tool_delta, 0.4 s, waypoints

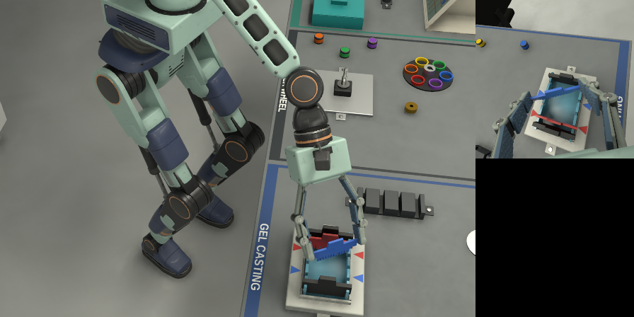R 168 942 675, 21 79 -58, -94 0 -34, 87. Base. Camera 1850, 0 73 68, 100 0 0

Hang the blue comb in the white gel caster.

R500504501477500528494 B500500500
